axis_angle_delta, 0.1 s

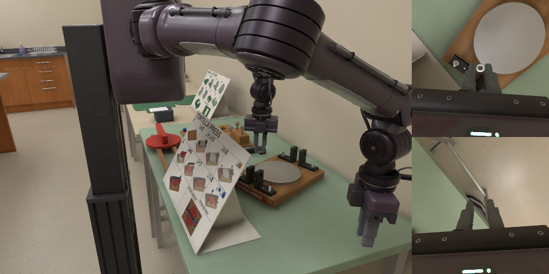R 463 -422 968, -1 0 -100, -34 -94 0, 22. L 403 67 960, 0 0 -100, 91 -41 0, 14. Base. Camera 64 -868 1396, 14 92 -37, 99 -16 -2

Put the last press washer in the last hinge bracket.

right position: 0.0 0.0 0.0
left position: -0.3 -5.9 -0.1; rotation: -0.02 -0.02 -1.00 7.0; gripper: 0.9
base: 0.0 0.0 0.0
